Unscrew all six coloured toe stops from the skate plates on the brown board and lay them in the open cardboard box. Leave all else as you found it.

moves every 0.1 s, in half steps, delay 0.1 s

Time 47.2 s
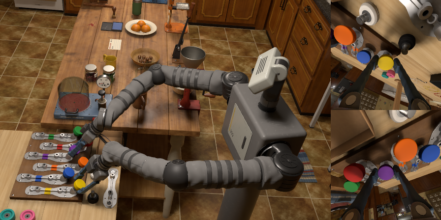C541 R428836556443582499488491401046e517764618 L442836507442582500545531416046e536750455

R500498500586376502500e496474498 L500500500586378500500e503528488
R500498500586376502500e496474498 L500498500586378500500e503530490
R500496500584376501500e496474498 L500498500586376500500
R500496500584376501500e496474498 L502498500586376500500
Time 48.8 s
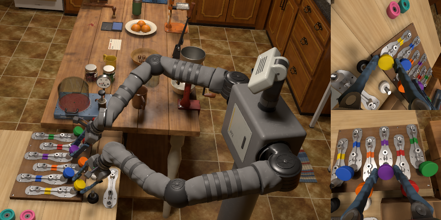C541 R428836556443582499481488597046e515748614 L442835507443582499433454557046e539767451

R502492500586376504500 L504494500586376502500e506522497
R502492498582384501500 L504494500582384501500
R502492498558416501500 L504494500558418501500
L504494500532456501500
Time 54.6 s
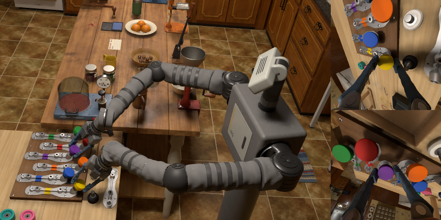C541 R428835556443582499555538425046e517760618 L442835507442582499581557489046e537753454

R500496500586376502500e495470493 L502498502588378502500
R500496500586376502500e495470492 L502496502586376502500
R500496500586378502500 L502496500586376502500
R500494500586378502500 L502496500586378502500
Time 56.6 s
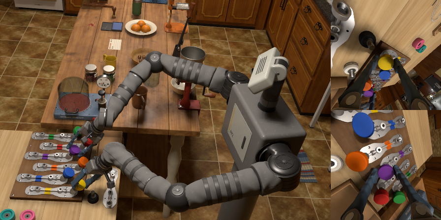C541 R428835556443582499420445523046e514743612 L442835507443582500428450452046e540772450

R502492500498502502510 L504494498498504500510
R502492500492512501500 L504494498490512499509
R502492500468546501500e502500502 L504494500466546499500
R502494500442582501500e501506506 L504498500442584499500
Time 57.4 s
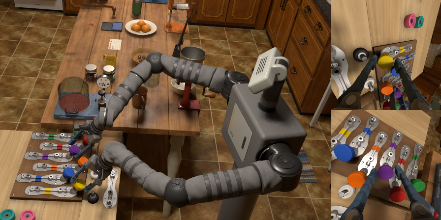C541 R428834556443582500458471586056e514745614 L442835507443582499422445530055e539765450

R498504500412626498500 L500502500412626498500
R500504500412626498500e501520506 L500500500412626498500
R500502502412626500500 L500500500412624498500
R500502500414626500500 L500500500412624498500
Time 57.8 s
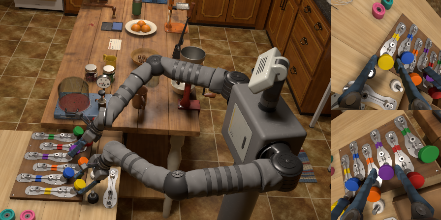C541 R428835556443582499529521593056e515750615 L442835507443582499470480593055e537757452

R498502500414626498500 L498502498412626498500
R500502498412626498500 L498500500412626498500
R498500500412626498500e503522506 L498500500414626498500
R500502500412624500500e503520506 L500500500414624498500
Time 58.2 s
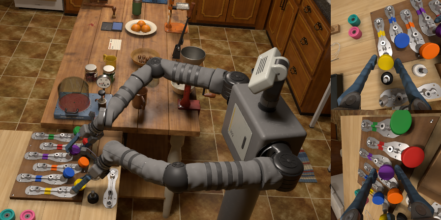C541 R428835556443582499578554530056e516754617 L442835507442582499541530586055e536751455

R498500500412626500500 L500500500412624498500
R500502500412626500500 L500502500412626498500
R500500500412626498500 L500500500412626498500
R502500500412624498500 L500500498412626498500e499484510
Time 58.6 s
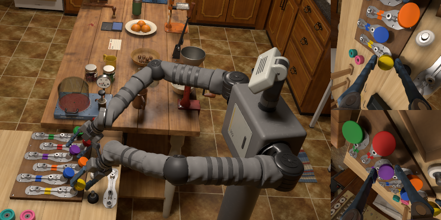C541 R428835556443582499568547445056e516758618 L442835507442582499581557514055e536745458

R500500500412624498500 L500498500412624498500e500496502
R500500502412626498500 L500500500412624498500e500498502
R500500500412626498500 L500500500412624498500e500500498
R500500500414626500500 L500500500412626498500e500498500
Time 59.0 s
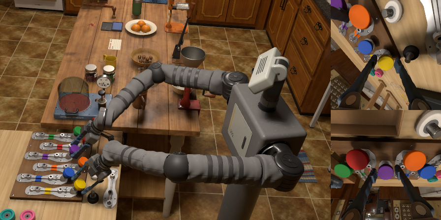C541 R428835556443582499508504400056e517762619 L442835507442582499560542432055e536744459

R500500500414626500500 L500500500412626498500e500500498
R500500498412626500500 L500500498412626498500e500494504
R500500500412626500500 L500500500412626498500
R500500500416618499500e506520501 L500500500418620499500
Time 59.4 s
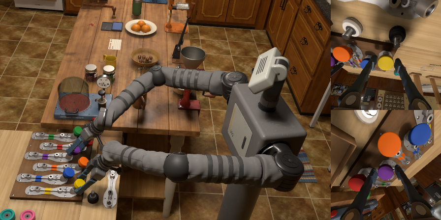C541 R428835556443582499441458431056e518767619 L442835507443582499494495400055e536743459

R500500500440584499500 L500500500442584499500
L500500500468546499500
hold
hold
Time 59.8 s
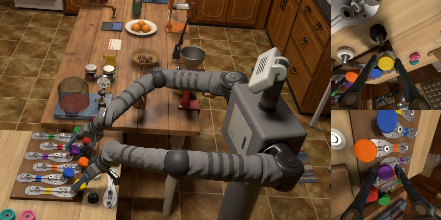C541 R428835556443582499420444480056e519769619 L442835507443582500451466420055e536741461

hold
hold
R500502500502498500481 L500500500502498500482
R500500500504496500500 L500500500504494500500
R500500500510486501500 L500500500510484501500
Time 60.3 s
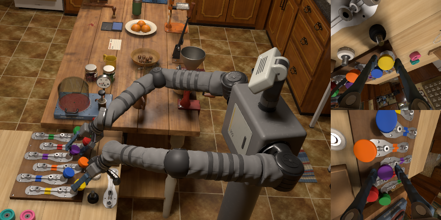C541 R428835556443582499420444480056e519769619 L442835507443582500451466420055e536741461

R500500500520472502500 L500500500520472502500
R498498500540442502500 L500500500540442502500e500520482
R498498500562412501500 L500500500562410499500e500534472
R498498500578388501500 L500500500578388501500
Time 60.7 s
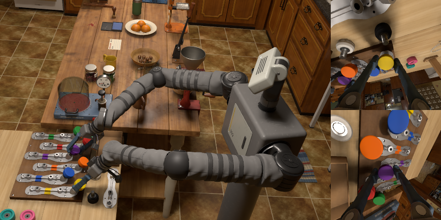C541 R428835556443582499427449455046e519769619 L442835507442582500470478407046e536742460

R498498500584378501500 L500500500584380501500
R498498500586376502500e494472499 L500500500586378502500
R498498500586376502500e494470497 L500500500586376502500
R498498500586376502500e494470497 L500500500586376500500
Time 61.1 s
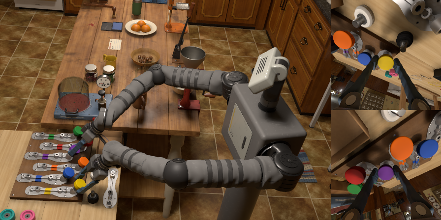C541 R428835556443582499479485403046e518765619 L442835507442582499537526411046e536748456

R498498500586376502500e494472497 L500500500586378500500e503528486
R498496500586376502500 L502500502586378500500
R498496500586376502500 L502500502586378502500
R500496500586376502500 L502498502586376502500
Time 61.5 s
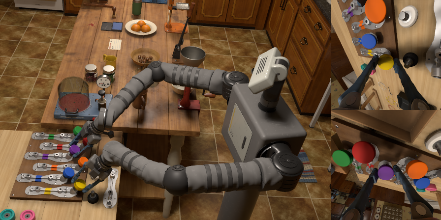C541 R428835556443582499548533418046e517760618 L442835507442582499580556478046e537753453

R500496500586376502500 L502498502586376502500
R500496500586376502500e495470493 L502498502588376502500
R500496500586376502500 L502498502588378502500
R500494500586376502500 L502496502586378502500
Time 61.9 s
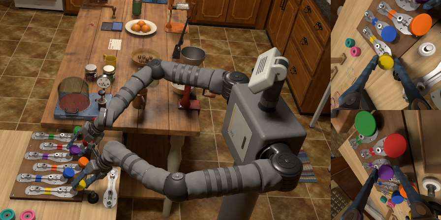C541 R428835556443582499582557493046e516757618 L442835507443582499564546562046e537760452

R500494500586376502500 L502496502586378502500e507532495
R500494500586378502500 L502496502586378502500e504520496
R502494500586378502500 L502494500586376502500e502506496
R502494500586376502500 L502494500586376502500e500498496
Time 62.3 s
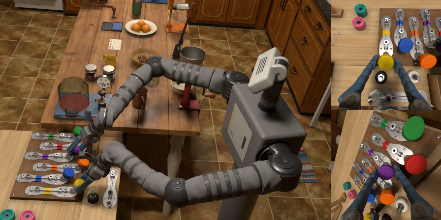C541 R428835556443582499556540572046e515752617 L442835507443582499502503600046e539766451

R502492500586376502500 L502494500586376502500e500500496
R502492500586376502500 L502494500586376502500e500498496
R502492500586376502500 L502494500586376502500e500498496
R502492500586376502500 L502494498586376502500e500498496
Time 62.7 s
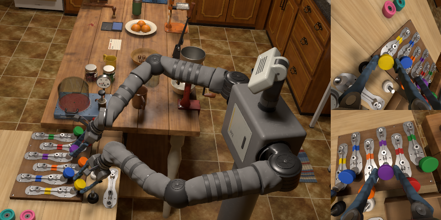C541 R428835556443582499490494599046e515748615 L442835507443582500438457566046e539766450

R502492500586376502500 L502494498586376502500e502508496
R502492500586376502500 L504494498586376502500e506524497
R502492500580384503500 L504494498580384501500
R502492500558416501500 L504494498558416501500
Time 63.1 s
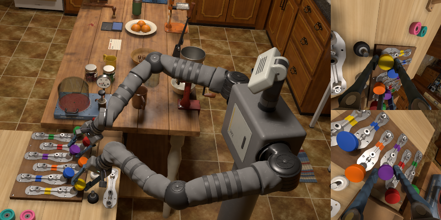C541 R428835556443582500431452554046e514745613 L442835507443582500419443484046e539768450

hold
hold
hold
hold
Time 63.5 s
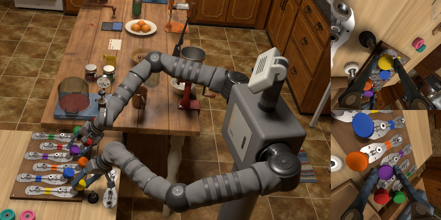C541 R428835556443582500420445523046e514743612 L442835507443582500428449452046e540772450

L504494498500500500500
R502492500500500500510 L504494498498502500510
R502492500498504502500 L504494498496504500509
R502492500482526500500 L504496498480528500500
R502494500454564500500 L504496498454566500500
R502508500430598498500e501516508 L500502500430598498500
